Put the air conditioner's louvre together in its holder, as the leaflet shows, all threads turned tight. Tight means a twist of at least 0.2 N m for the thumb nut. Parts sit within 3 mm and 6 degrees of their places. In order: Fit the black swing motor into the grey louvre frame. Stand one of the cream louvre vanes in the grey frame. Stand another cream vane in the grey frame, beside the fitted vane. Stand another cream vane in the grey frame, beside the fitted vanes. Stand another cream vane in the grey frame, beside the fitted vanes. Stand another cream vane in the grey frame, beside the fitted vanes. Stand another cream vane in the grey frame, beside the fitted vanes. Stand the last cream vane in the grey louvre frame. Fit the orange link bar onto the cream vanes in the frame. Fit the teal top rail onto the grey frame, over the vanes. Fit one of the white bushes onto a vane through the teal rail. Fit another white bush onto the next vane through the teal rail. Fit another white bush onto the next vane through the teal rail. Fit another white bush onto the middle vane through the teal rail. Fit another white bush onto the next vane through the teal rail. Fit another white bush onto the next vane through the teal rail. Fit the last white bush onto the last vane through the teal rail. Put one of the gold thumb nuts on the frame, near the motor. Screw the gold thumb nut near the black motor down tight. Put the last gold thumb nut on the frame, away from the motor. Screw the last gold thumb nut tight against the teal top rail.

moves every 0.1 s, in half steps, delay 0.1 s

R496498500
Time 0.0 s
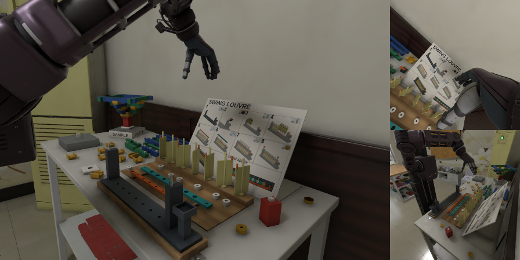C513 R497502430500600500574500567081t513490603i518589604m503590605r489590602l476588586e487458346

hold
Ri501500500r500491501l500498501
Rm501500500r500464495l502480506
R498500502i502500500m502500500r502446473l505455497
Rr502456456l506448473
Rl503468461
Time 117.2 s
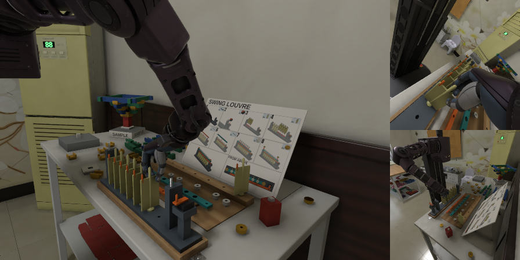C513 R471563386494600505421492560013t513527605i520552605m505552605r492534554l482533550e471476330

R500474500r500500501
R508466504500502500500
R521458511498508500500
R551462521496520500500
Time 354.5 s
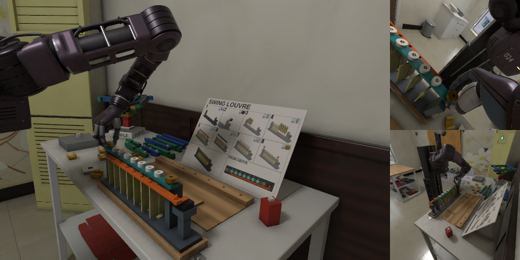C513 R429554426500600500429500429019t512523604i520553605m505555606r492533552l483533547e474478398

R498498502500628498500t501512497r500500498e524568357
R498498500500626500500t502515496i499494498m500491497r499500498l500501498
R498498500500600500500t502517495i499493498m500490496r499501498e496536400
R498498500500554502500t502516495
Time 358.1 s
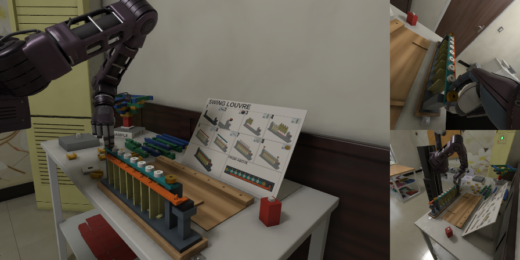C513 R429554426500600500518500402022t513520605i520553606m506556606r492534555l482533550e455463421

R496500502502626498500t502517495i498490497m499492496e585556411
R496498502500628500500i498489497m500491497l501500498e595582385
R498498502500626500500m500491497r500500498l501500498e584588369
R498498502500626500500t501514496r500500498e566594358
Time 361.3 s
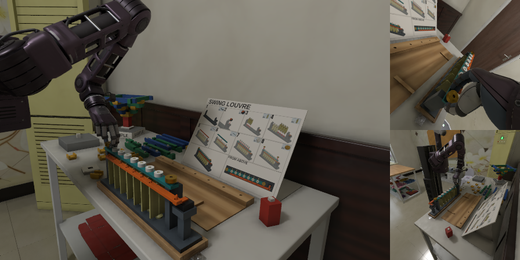C513 R429554427501600500572499430030t512518604i520561605m506561605r492534555l482533550e449461426

R496500500500504500500t500504500i500495500m500495500
R498500502500508502500
R498500502500512502500t500504500i500495500m500495500
R498498500500524500500t500504500i500495500m500495500
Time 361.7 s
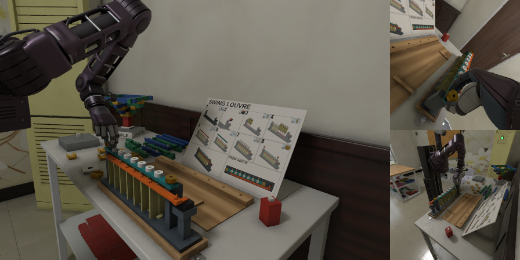C513 R429554427500600500569500428023t512521604i520557605m506557605r492534555l482533550e450462425

R498498500500560500500i500495500m499500500e519506483
R498500500500598500500t500499500i500495500m500501500
R498500502500620500500t501505499i499498499m500496498e547516459
R496500502500626500500t502511497i499496498m500491497r500500498l501501498
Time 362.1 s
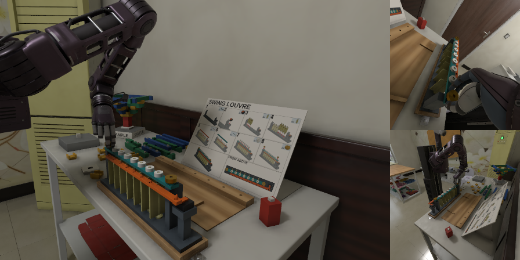C513 R429554427500600500529500404022t512521604i521553606m505558606r492534555l482533550e454463422

R496500502500628500500t502517495i498494497m499489496e572540426
R496500502500628500500t502515496i498492498r500500498e590568399
R496500502500626500500t500513496i498491497m499488496r500500498l500500498e589586379
R496498502500626500500r500500498e576594362
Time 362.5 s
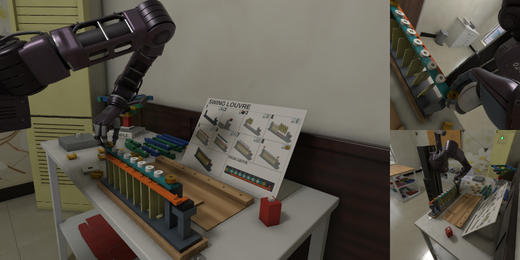C513 R429555427500600500446499416018t514525604i520554606m505557606r492534553l482533548e468471408

R496498504500626498500m500489496r500500498l500500498e559594353
R498500504500628498500t498513496r500500498l500500498
R498500504500626498500e516556363
R498498504502618500500i499493498m500491497r500500498l500501498
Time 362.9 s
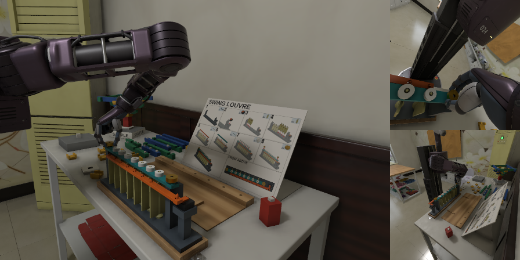C513 R429555426500600499401500487018t514523604i520553605m505555605r492534551l482533545e479487382

R498498504502578500500
R498498502500534500500t498515496r500500498
R498500504
R498500504500500500500
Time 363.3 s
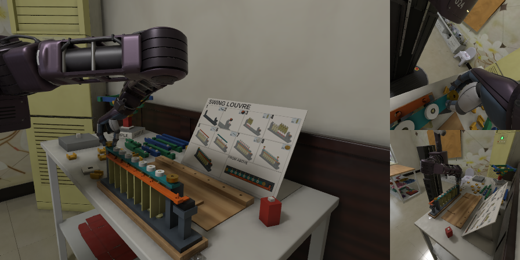C513 R429554427500600499405500532019t513523604i520552605m505555605r492534549l482534544e479492366

Rr500501499l500501499
hold
Rt500508498i500497499m500496498
R498500502500496500500t501500500i500499500m500499500r500499501l500499501
R498500502500470500500t500498500i500502500m500502500l500499501
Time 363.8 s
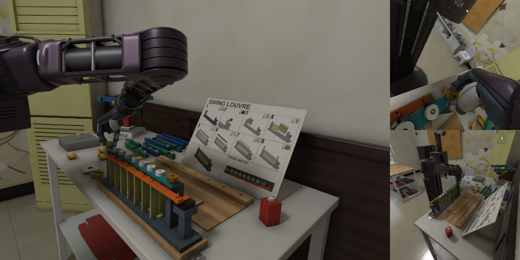C513 R429554427500600500405500532019t513522604i520552605m505555605r492535548l482535543e479493365

R498502500500422498500t500496500i500504500m500504500
R498502502500386500500t499496500i500504500m500504500e502486608
R498500504500370500500m500503500
R498498502500370502500i499501500e483474625
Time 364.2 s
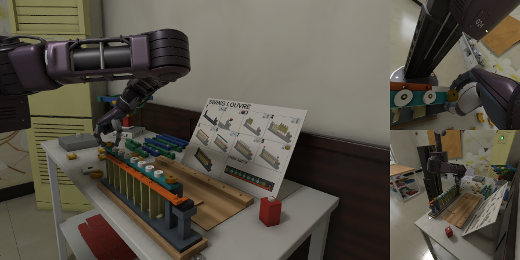C513 R429555427500600500402500478028t513518605i520557605m505559606r492534549l482534544e480491377

R498498500500368500500e466446628
R498498500500370500500e444416631
R498500500500370500500i500501500r500500501l500500501e425402626
R498500500500370500500r500500502e416408607
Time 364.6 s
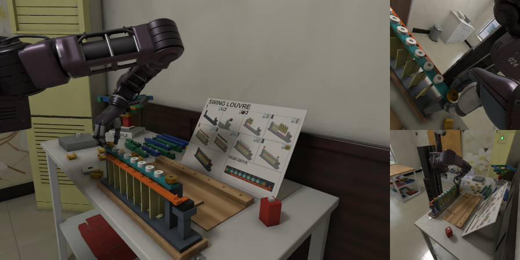C513 R429555427500600500456500410030t513517605i519558605m505561606r492534549l481534544e474482402

R498498500500370500500e413426589
R498498500500372500500t500501500i500501500r500500502l500500501e412436573
R498498498500370500500r500499502l501498503e419446557
R496498498500396500500i500501500r500499503e436458538
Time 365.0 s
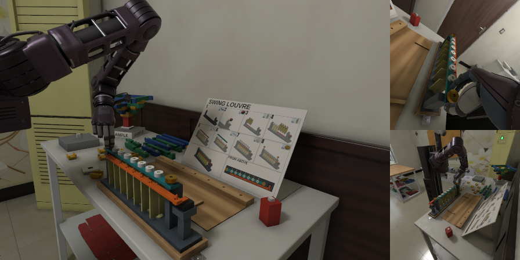C513 R429555427500600500541500409030t513517605i520559605m505561606r492534551l481534545e457466421

R496500500500444500500r500500502l501499503
R498500500500484500500r500500502
hold
Rr500500502l500500501
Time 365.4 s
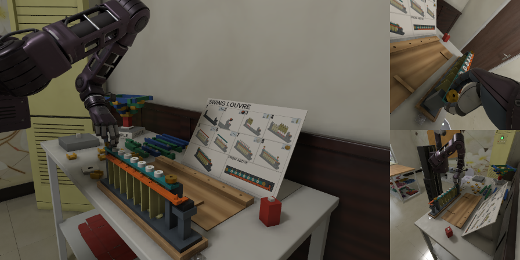C513 R429555427500600500571500430030t513518605i520560605m505561606r492533554l482533548e449461426

Rt500505500i500495500m500494500l500500502
R496498500500502500500
R498498500500504500500t500505500i500495500m500494500l500500501
R498500500500512500500t500499500i500495500m500494500
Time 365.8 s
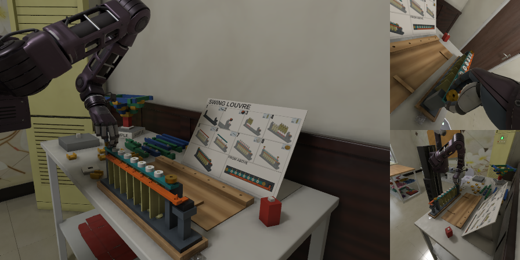C513 R429554427500600500571500429022t513521605i520556605m505556606r492533555l482533550e449461426

R498500500500524500500t500499500i500495500m500499499
R498500502500560500500t500502500i500499500m500498499e519508485
R498500502500598500500t501509498i500498499m500495498r500500499l500500499
R496500502500622500500t501515496i499495498m500492497r500500498l500500498e547516459
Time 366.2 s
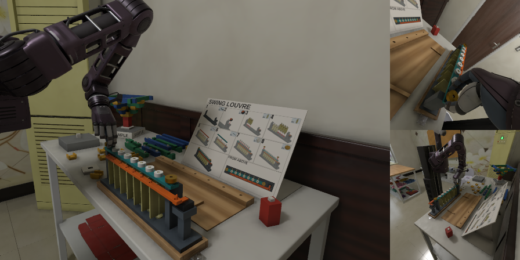C513 R429554427500600500548500412021t513521605i520554606m505556606r492533555l482533550e451462424

R496500502500626500500t501516495i499492497m499489496r500500497l501500498e561526445
R496498502500626498500t501516495l501500498e579546424
R496498502500626500500m499488495r500500498l501500498e592570399
R496500502500626500500t500514496r500500498l500500498e589586377
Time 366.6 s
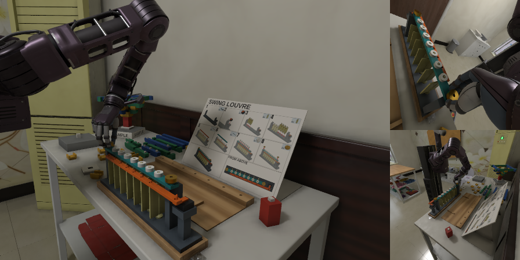C513 R429555427500600500465500406018t513524604i521553605m505556606r492533553l483533548e463467413

R496500502500626500500r500500498l500500498e576592364
R498498502500626498500e556592357
R498498504500628498500m500489496r500500498l500500498e534578358
R498498504500628498500
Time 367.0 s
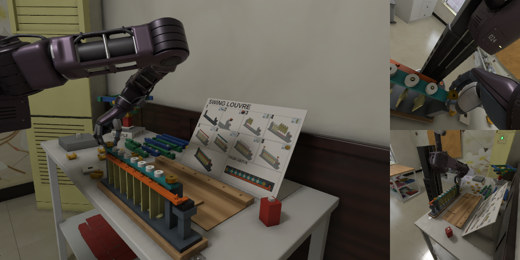C513 R429555426500600499406500465018t514523604i521553605m505555606r492533551l483533546e478484389

R498498502500618500500e501544376
R498498502502578500500t499515495r499501498l500501499
Rt499513496i498495498m499491496
R498500504500506500500t499510497i499496499m499492497l500501499
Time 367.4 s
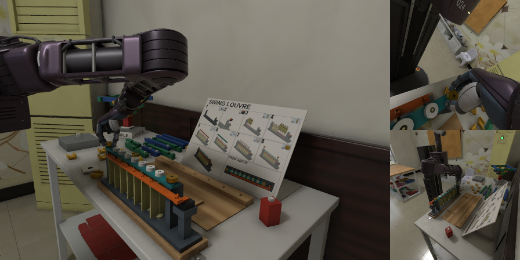C513 R429554427500600500405500531018t513523604i520553605m506555606r492534548l482533544e479493366

Rt500511497r500501499l500501499
Rt500513497
Rt500507499i499498500m500496499
R498500502500496500500t500501500i499500500m501500500r500499500l500499501
R498500500500470500500t500498500i500502500m500502500
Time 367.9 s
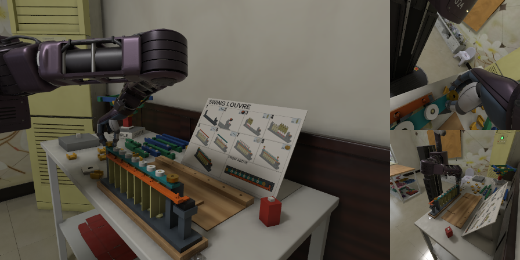C513 R429554427499600500405500532019t513522605i520553605m505555606r492535547l482534543e479493365

R500500500500424498500t500496500i500504500m500504500
R500500502500388500500t500496500i500504500m499504500
R498500504500372500500e497488620
R496500502500368502500i500501499e482462631
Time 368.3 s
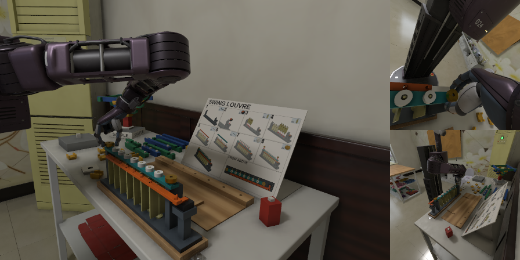C513 R429555427500600500402500479028t513518605i520558605m505559606r492534548l482533544e480493376

R496500502500368500500e464434636
R498498500500370500500e442410633
R498498500500370500500i500501500m501501499r500500502l501500501e425404624
R498498500500370500500r500501504l501499502e413408609
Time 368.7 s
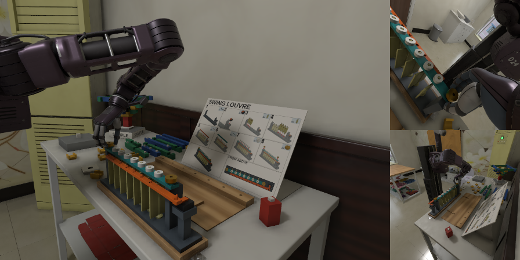C513 R429555427500600500455500411030t513517605i520559604m505560606r492534548l482533544e474482402

R498498500500370500500e406420593
R498498500500370500500t500501500i500501501r500500503l500499502e414436573
R498500498500370500500r500499504e417446557
R498500498500396500500l500500501
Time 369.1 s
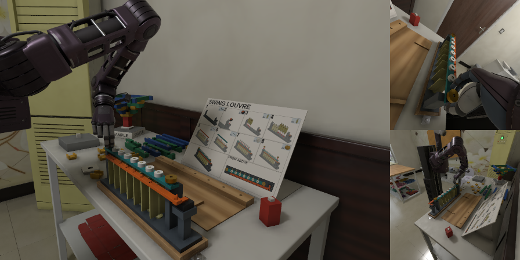C513 R429555427500600500542500409030t513518605i520560605m505561605r492534552l482532546e457466421

R498498500500444500500r500500502l500500501
R498498500r500500501l500500501
Rl500500501
Rr500500501l501500501
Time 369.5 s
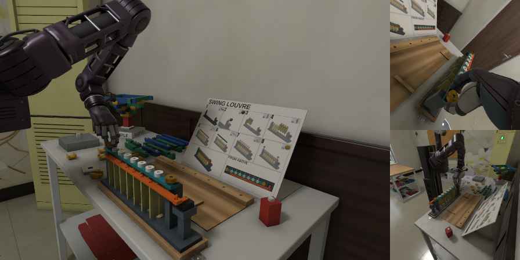C513 R429554427500600500571500430030t513518605i520560605m505561605r492533555l482532548e449461425

Rt500506500i500494500m500495500l500501502
R496500500500504500500
R498500500500506500500t500506500i500494500e496496500
R498500500500510500500t500500499i500494499m500495500
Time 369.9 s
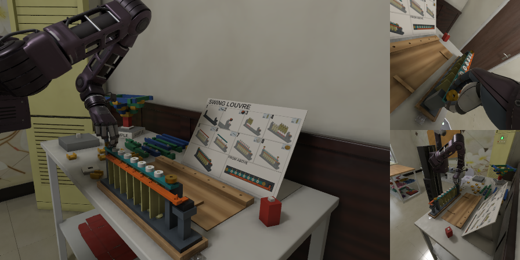C513 R429555427500600500570500429022t513521605i520555606m505557605r492533556l482533549e450462425

R498500500500522500500i500499499m500498500
R498500500500560500500t500508498i499497499m500498499r500500499
R498500502500600500500t501516497i499495499m500496498r500500498l501500498e538516472
R498500502500622500500t501514497r500500497
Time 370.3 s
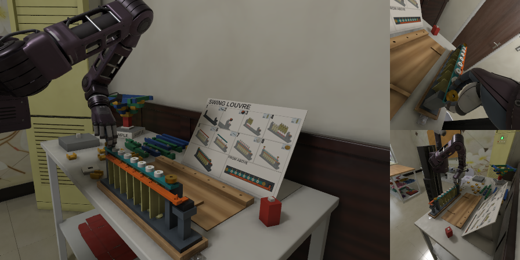C513 R429555427500600500548500412020t512522604i520554605m506556605r492533555l482533550e451462424

R498500500500626500500i499494498m499494498
R496500500500626500500t502512496i499492497m499492497r500500498l500500498e579546422
R496500500498626500500t503513496r500500498e590570401
R496500502498626500500m500491497r500500498l500500498e589582379
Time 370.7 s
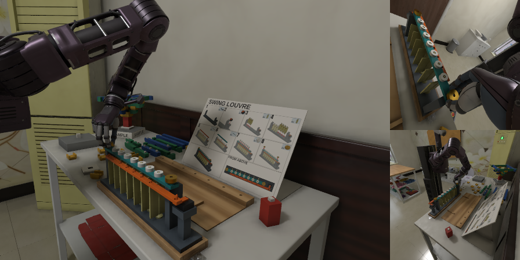C513 R429555427500600500465500406018t513524604i521554605m505556605r492533552l482533547e463467413

R496498502500626498500t502515496i498491498r500500498l500501498e574590366
R496498502500626498500r500500498e556592357
R498500502500626498500t500514496r500500498l500501498e534576360
R498500502500628500500i498490497r500501498
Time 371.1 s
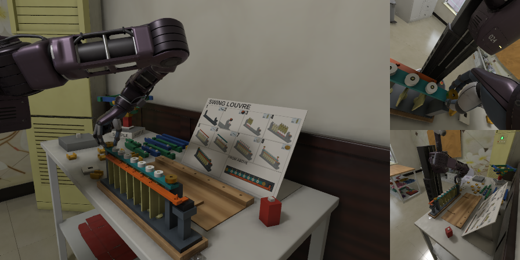C513 R429555427500600499406500465018t514524604i521554606m506556605r492533550l482534545e478484389

R498500502500620500500e501542374
R498498502500580500500
hold
R498500504t502515495i498492497r499501499l500501499
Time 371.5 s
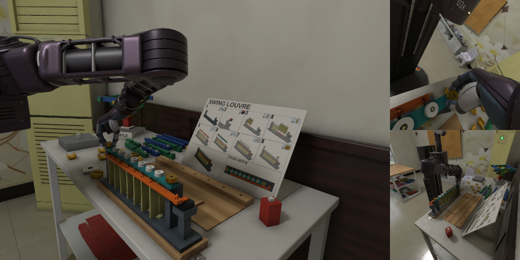C513 R429554426500600500405500531018t513524604i521553605m506556605r492534548l482534544e479493366

R498500504500500500500
hold
hold
R498500502500496500500t500508498i499496499m500496498
R498500502498488500500t500499500i500499500m500499500
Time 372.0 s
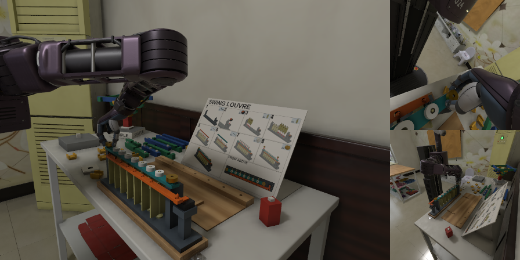C513 R429554427500600500405500532018t513523604i520553605m506555605r491535547l482535543e479493365

R498500502498446500500t500498500i500502500m500502500
R498500502500402500500t500496500i500504500m500504500
R500500502500376500500t499496500i500504500m500505500e499486616
R498500502500370500500e491480624
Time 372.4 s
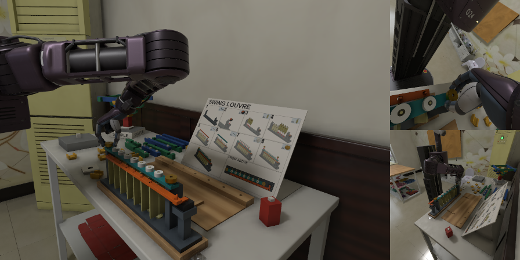C513 R429555427500600500400500500024t514520604i520557606m506557605r491535547l482535543e480493374

R496500500500370500500m500501500e474450629
R496500500500368502500i500501500r500500501l500499501e456428632
R498498500500370500500r500500503e434404626
R498498500500370500500r500499503l500499502e419406617
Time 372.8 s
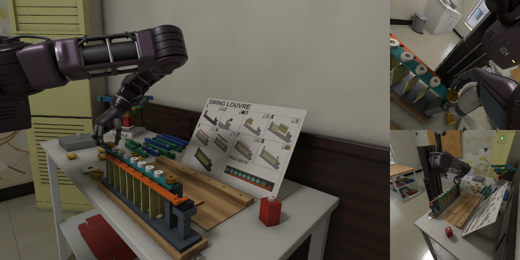C513 R429555427500600500437500423029t513518604i520559606m506560605r491535547l482535543e476484399

R498498500500368500500r500499506l501498505e412416601
R498498500500368500500l500499503e407428585
R498500498500370500500l500500502e414442565
R498500500500380500500m500501500r500500502l500500501e419446549
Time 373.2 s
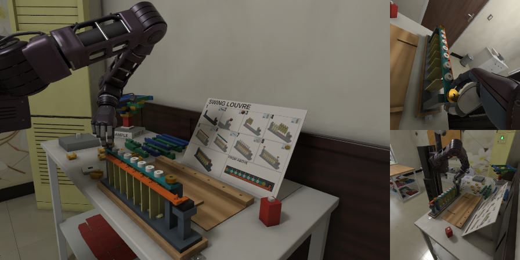C513 R429555427500600500521500402030t513518604i520560606m506560605r491534553l482533547e459467419

R498498500500420500500l501499502
Rl501499502
R498500500500494500500
Rl500500501
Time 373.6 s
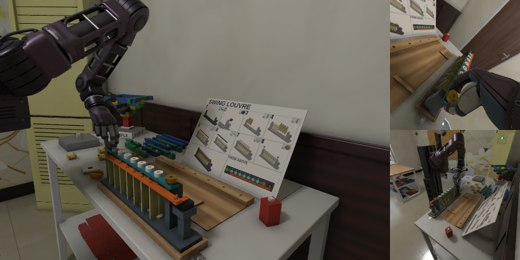C513 R429555427500600500571500430030t513518604i520560606m506561605r491534555l482532549e448460426

hold
R496498500500502500500t499505500i500494500m500495500
R498498500500504500500
R498500500500508500500t500505500i499493500m500495500
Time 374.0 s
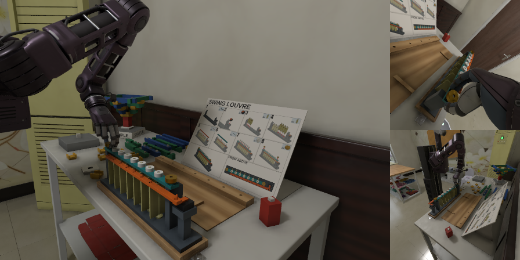C513 R429555427500600499571500429029t513518604i520559606m506560605r491534555l482532550e448461426

R498500500500514500500t501500500i499493500m500495500
R498500500500532500500t501504499i499497499m499498499e506502494
R498500500500556500500t501512497i499494498m499495498r500500499l500501499
R496500502500576500500t502520494i499491496m499493496r500500497l501500498
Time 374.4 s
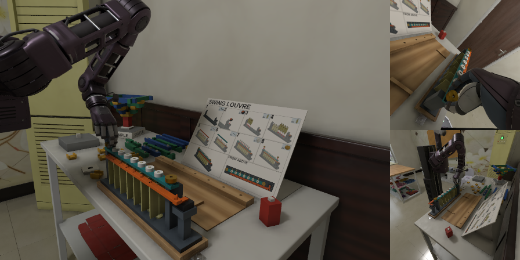C513 R429555427500600499563500422022t512520605i520553606m506556606r491534555l482532550e449461425

R496500500500584500500t501515496i499493497m500494497e532512474
R496500500500584498500t501512497m500493498l501501498
R496498502500584498500m500493498r500500498l501500498e548524459
R496498502500584500500t501513496i498492498m500492497r500500498
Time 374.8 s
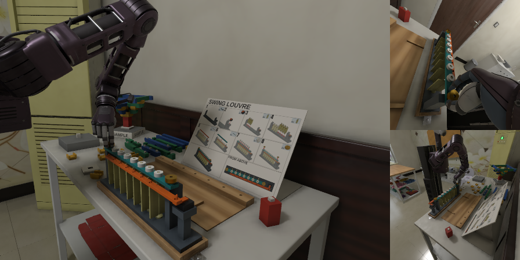C513 R429555427500600500514500401018t512524604i520553605m505556605r492534553l482533548e455463420

R496498502500584500500t501514495i498491497m499490496r500500498l500500498e560536439
R496500502500584500500t501516495i498489497m499489496r500500498l500500498e562546432
R496500502500584500500t502517494r500500498e567560418
R496498502500584500500r500501498l500501498e561564409
